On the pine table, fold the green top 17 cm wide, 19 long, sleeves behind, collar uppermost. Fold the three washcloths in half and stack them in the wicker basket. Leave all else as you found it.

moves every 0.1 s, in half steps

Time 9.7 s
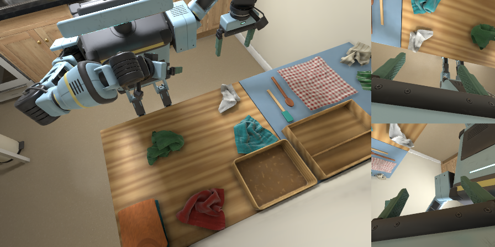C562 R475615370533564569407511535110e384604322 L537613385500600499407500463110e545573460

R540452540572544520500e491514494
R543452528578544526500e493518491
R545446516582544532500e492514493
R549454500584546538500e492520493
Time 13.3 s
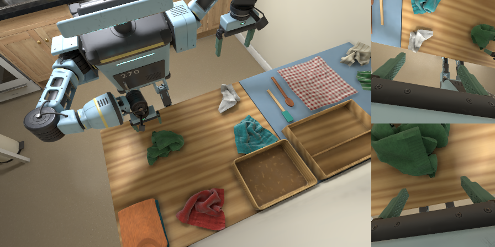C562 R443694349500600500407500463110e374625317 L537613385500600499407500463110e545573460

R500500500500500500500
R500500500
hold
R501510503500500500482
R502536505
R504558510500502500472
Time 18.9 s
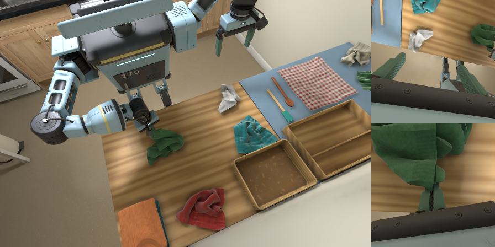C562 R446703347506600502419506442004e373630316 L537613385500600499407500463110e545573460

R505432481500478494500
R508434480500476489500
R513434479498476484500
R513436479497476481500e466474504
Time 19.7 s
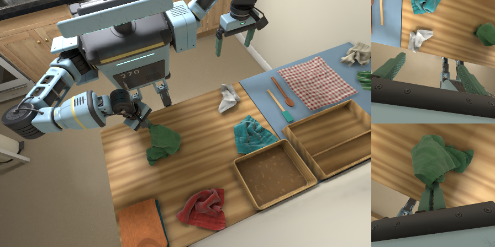C562 R450676339526597504445518418004e360619318 L537613385500600499407500463110e545573460

R515434478497476481500
R513434479497476481500
R513434479497476480500
R512436481497476480500
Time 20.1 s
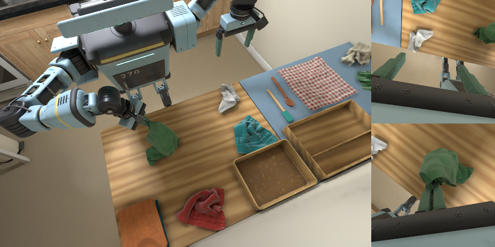C562 R453662335538592508464523410004e355618319 L537613385500600499407500463110e545573460

R513434479495476479500
R513434479495476481500e488492504
R512434481497476481500e495494502
R514432482497476480500e497496501
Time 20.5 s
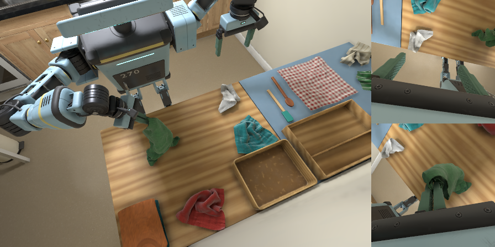C562 R455647331549586513484524404004e353617319 L537612385500600499407500463110e545573460

R512434481497474480500
R512432481497474480500
R511432483497476480500
R510428487495482479500
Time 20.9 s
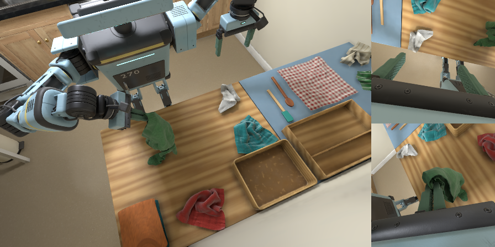C562 R458631326559577523508523403004e354617319 L537613385500600499407500463110e545573460

R508422490494488478500e501486503
R507420494496492477500e499482504
R507418494496492477500
R507420494496490477500
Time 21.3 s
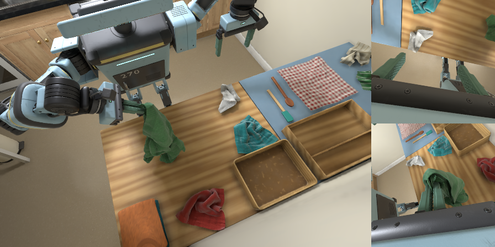C562 R460614324569568525519517403004e354615320 L537613385500600499407500463110e545573460

R507416494494490476500
R507420494494490476500
R507418494496490477500e512482503
R505418493496490477500
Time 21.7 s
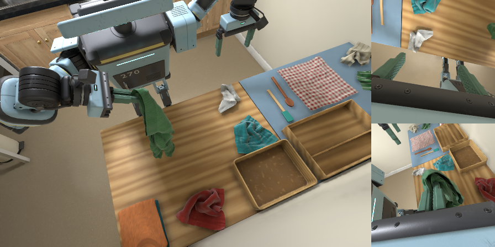C562 R461599323577557528527510404004e357612320 L537613385500600499407500463110e545573460

R504418495494490476500
R505422493495492479500
R507422494495492479500
R503452497497494486500
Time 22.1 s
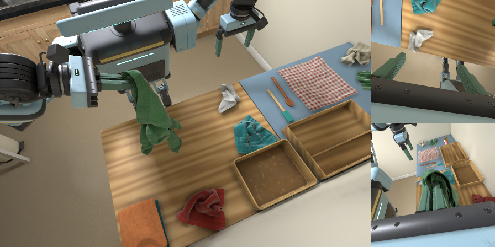C562 R462581322583546532535502406004e362608320 L537613385500600499407500463110e545572460

R500484500
hold
R500500500
hold
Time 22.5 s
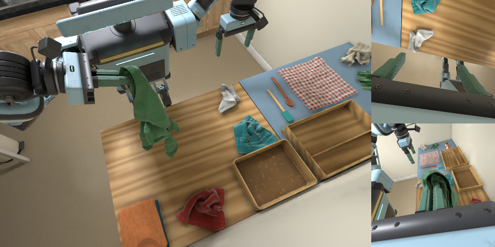C562 R462577322584542533537500407004e363608320 L537613385500600499407500463110e545572460

E500499
E500484
E500457
E500429
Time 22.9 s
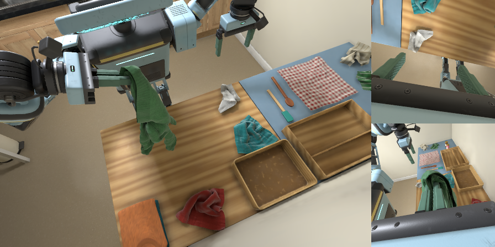C562 R462577322584542533537500407004e363608320 L537613385500600499407500463110e545572460

E500416
E500426
E500453
hold
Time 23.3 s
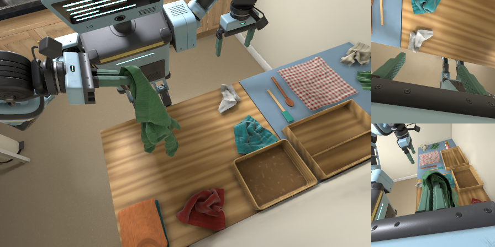C562 R462577322584542533537500407004e363608320 L537613385500600499407500463110e545572460

hold
hold
hold
hold
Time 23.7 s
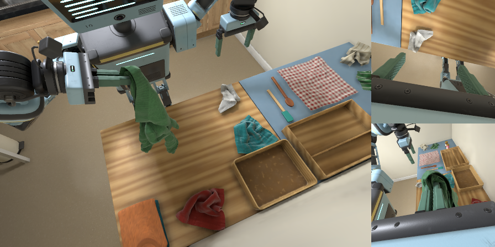C562 R462577322584542533537500407004e363608320 L537613385500600499407500463110e545572460

hold
hold
hold
hold
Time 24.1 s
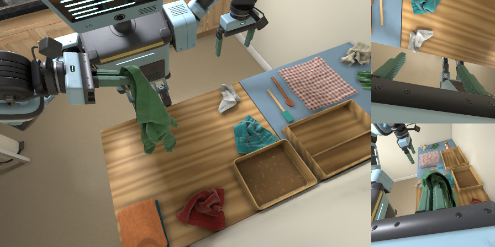C562 R462577322584542533537500407004e363608320 L537613385500600499407500463110e545572460

hold
hold
hold
hold
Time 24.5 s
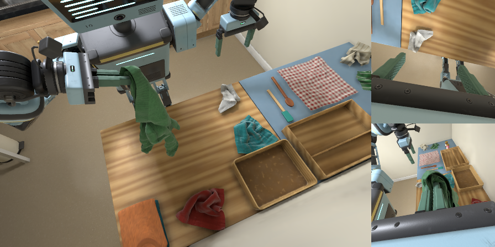C562 R462577322584542533537500407004e363608320 L537613385500600499407500463110e545572460

hold
hold
hold
hold
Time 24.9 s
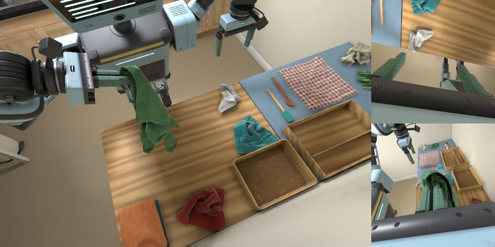C562 R462577322584542533537500407004e363608320 L537613385500600499407500463110e545572460

hold
hold
hold
hold
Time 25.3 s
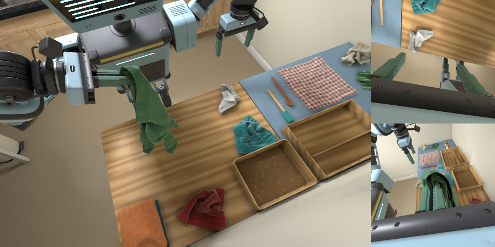C562 R462577322584542533537500407004e363608320 L537613385500600499407500463110e545572460

hold
hold
hold
hold
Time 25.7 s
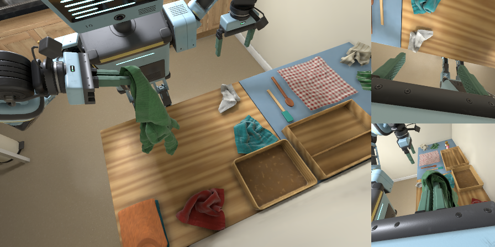C562 R462577322584542533537500407004e363608320 L537613385500600499407500463110e545572460

hold
hold
hold
hold
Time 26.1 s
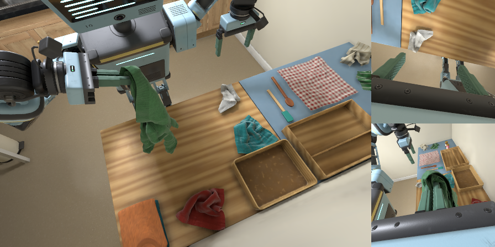C562 R462577322584542533537500407004e363608320 L537613385500600499407500463110e545572460

hold
hold
hold
hold
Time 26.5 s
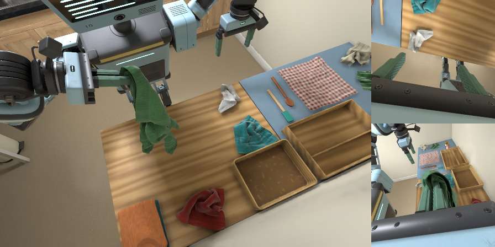C562 R462577322584542533537500407004e363608320 L537613385500600499407500463110e545572460

hold
hold
hold
hold
hold
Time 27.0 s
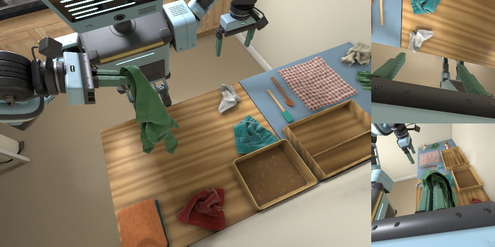C562 R462577322584542533537500407004e363608320 L537613385500600499407500463110e545572460

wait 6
L501500498
L503502493496498499500
L507504483493496497500
L510508476489494496500
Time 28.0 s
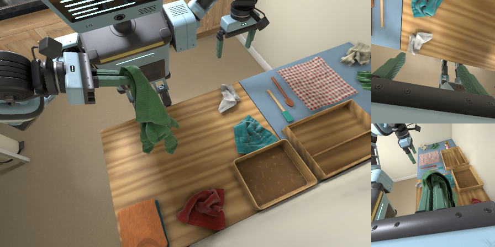C562 R462577322584542533537500407004e363608320 L538613383502600495408500462110e545572460

L513508468486494497500
L515510461483492495500
L518510454479492494500
L519508445475490492500
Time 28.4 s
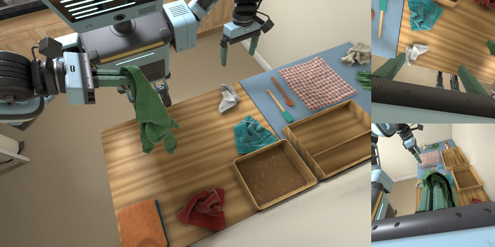C562 R462577322584542533537500407004e363608320 L541615374506598482410498457110e546573459

L522506440472490493500
L524504434468490494500
L523502430466492493500
R500500500 L523500425464494494500
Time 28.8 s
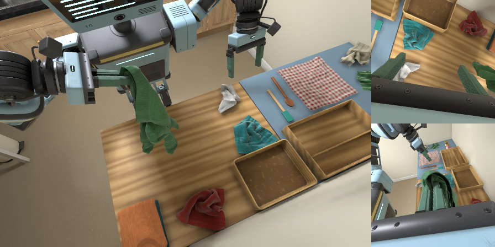C562 R462577322584542533537500407004e363608320 L546616359512591461413491452110e547574457

L520494422459494495500
L518488421457496496500
L514482422457500496500
L507478423456502498500
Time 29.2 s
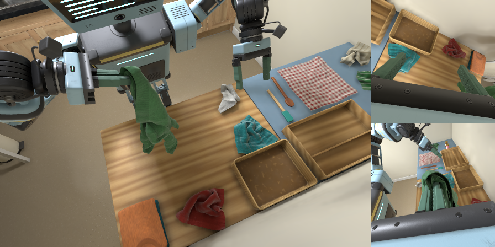C562 R462577322584542533537500407004e363608320 L549613344516577438413480454110e549576454

L500474425453506499500
L489470429452510501500
L480468436454514503500
L471466443455518506500
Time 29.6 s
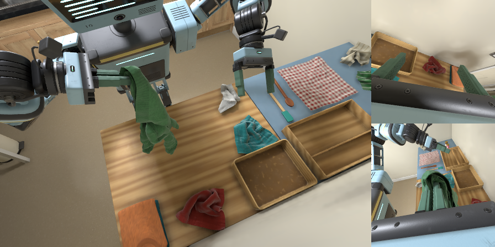C562 R462577322584542533537500407004e363608320 L547606328508549413411465472110e551578452

L463464451457524506500e511516489
L455460456458530503500
L449456460457534494500e510514480
L443454469459538488500e511512478
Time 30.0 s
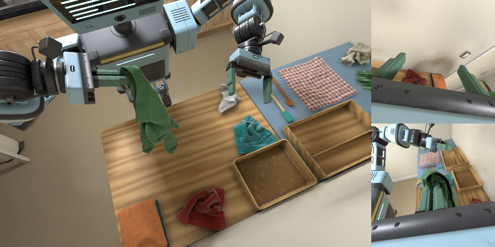C562 R462577322584542533537500407004e363608320 L537598319487520403408462504110e554581449

L435462479464542483500e511514477
L433470491468544483500e511518477
Re495498502 L431486501474546483500e511518477
L428500513479546483500e511516478
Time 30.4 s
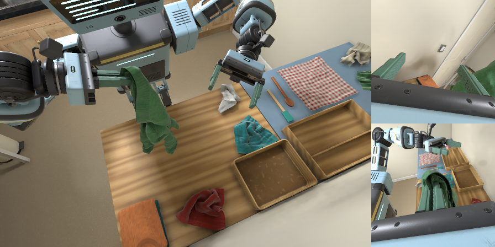C562 R462578322584542533537500407004e363608320 L524593317461504408410476537110e556584443

L431510522483546483500e510516480
L437522529488546482500e510518480
L443530531492544482500e507514481
L449536536497542481500e507514481
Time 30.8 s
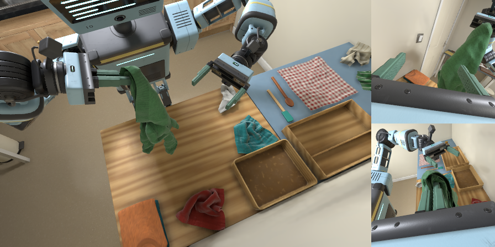C562 R462577322584542533537500407004e362608320 L509598324431504428428494569110e558588439

L457542539500540483500e507514483
L467544539502536484500e506512485
L473544537504532484500e505512487
L480542535506528485500e504510489
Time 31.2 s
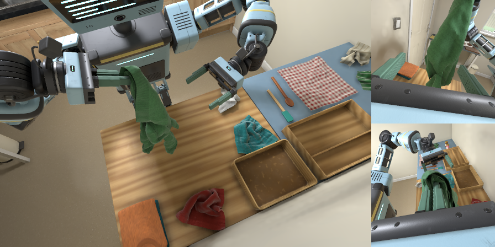C562 R462577322584542533537500407004e362608320 L502607332416515448448499585110e559590436

L485540533505524487500e504510491
L489532528504520489500e503508493
L493530523504518491500e501506492
L496524520503514493500e500502494
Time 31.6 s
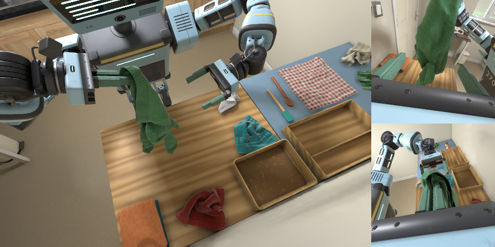C562 R462577322584542533537500407004e362608320 L500614338411523461460501592110e560592434

L497518514505510493500e501502496
L497508507
L499504502
hold
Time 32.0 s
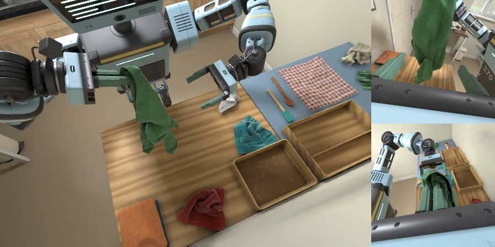C562 R462577322584542533537500407004e362608320 L500616339410526465463500593110e560593434

hold
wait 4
R500502496506514502500
R500506489513528505500
R496506488517534507500
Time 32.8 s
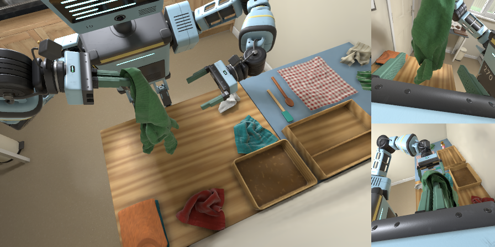C562 R462578321586543527527505404004e360607321 L500616339410526464463500593110e560593434

R496506488516534508500
R498508488516534508500
R498508488516534508500
R496508488516534508500e474472516
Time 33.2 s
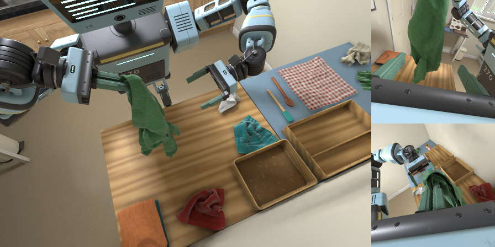C562 R462580318588546510502518402004e354604323 L500616339410526464463500593110e560593434

R494506487514534508500e479472515
R494506487514534508500e486474514
R494508487516534508500
R496508488517536507500
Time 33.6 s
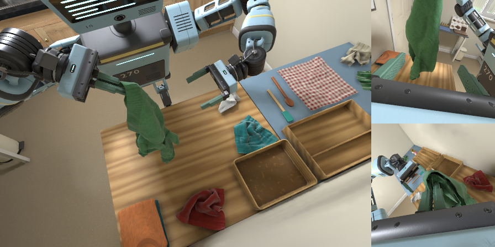C562 R461581316586550495479527406004e351598326 L500616339410526464463500593110e560593434

R496508488517536507500
R494508489516534508500
R494508489516534508500
R494508489516534508500
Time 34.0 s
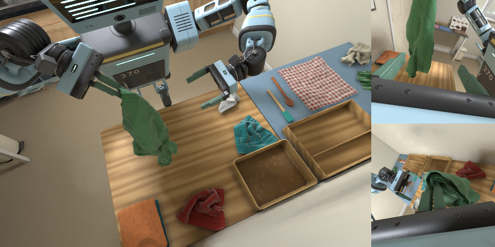C562 R460583313579558478452536420004e351593328 L500616339410526464463500593110e560593434

R494508489516534508500e506468517
R494508489514534508500
R493508491514534508500
R493508491516534508500
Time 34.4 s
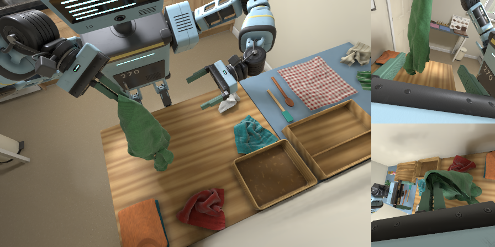C562 R458585310568565467431541440004e353587332 L500616339410526465463500593110e560593434

R493508491516534508500
R493510491516534508500
R492508493517534507500
R493508495518532503500e524496499
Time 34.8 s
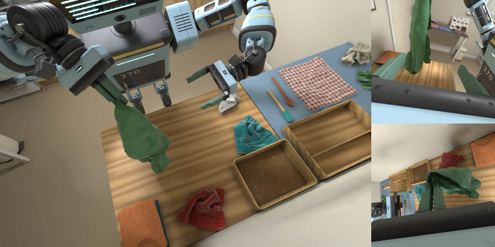C562 R457587308555573460417542464004e358582334 L500616339410526464463500593110e560593434

R495510496522528500500
R497512497524528499500 L500500500
R499508497525528497500
R498508499523528496500
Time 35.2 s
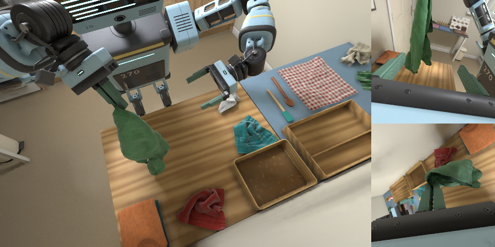C562 R456589308547580462412547491004e362582333 L500616339410526464463500593110e560593434

R498508499523528496500
R498510499525528497500
R498510499525526497500
R498510499525526497500
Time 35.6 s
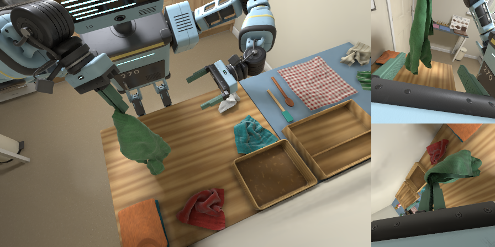C562 R456591308542585468414548517004e365581333 L500616339410526464463500593110e560593434

R498508499523528496500
R498508499522528498500
R500506500524528499500
R500508500525528497500e510498502
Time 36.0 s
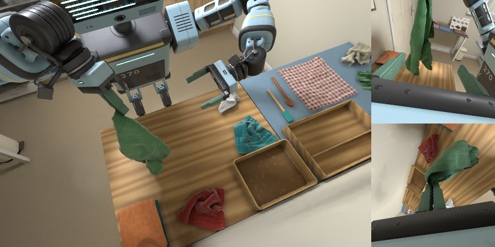C562 R455593307537590475421544543004e368581333 L500616339410526464463500593110e560593434

R500508500523526496500e506498502
R498508499523526496500e506500500
R498508499525528497500
R500508500525528497500
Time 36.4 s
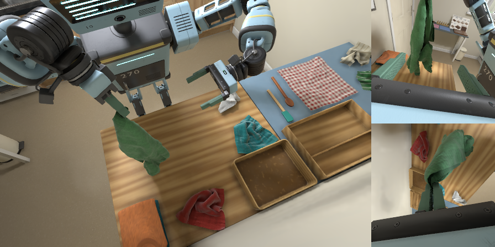C562 R455595307536592483432538562004e370581333 L500616339410526464463500593110e560593434

R500506500523528496500
R500508500523528496500
R500508500525528497500
R500508500524526499500
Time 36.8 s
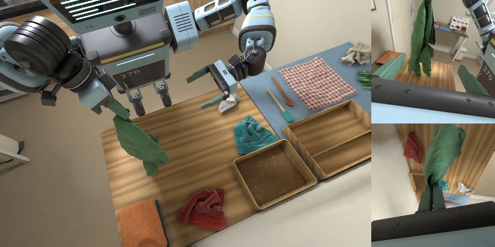C562 R455597307536593494450525583004e371583332 L500616339410526464463500593110e560593434

R500506500522524498500
R502504501514516497500
hold
hold
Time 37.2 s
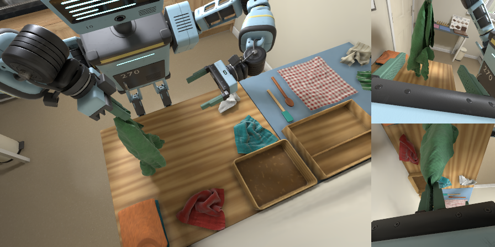C562 R455598307536593500461516591004e372584331 L500616339410526464463500593110e560593434

hold
hold
hold
hold
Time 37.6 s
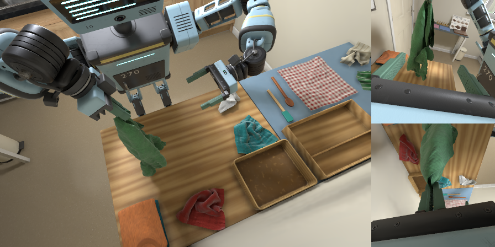C562 R455598307537593499460516590004e372584331 L500616339410526464463500593110e560593434

hold
hold
hold
hold
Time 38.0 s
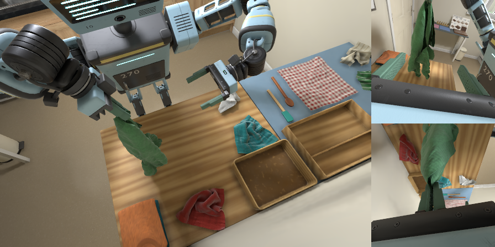C562 R455597307537593499460516590004e372584331 L500616339410526464463500593110e560593434

hold
hold
hold
hold
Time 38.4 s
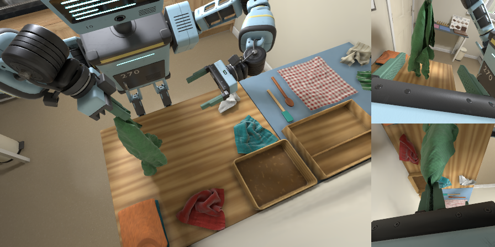C562 R455597307537593499460516590004e372584332 L500616339410526464463500593110e560593434

hold
hold
hold
hold
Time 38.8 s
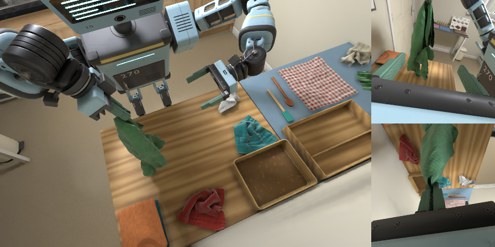C562 R455597307537593499460516590004e372584332 L500616339410526464463500593110e560593434

hold
hold
hold
L501500498500496500500
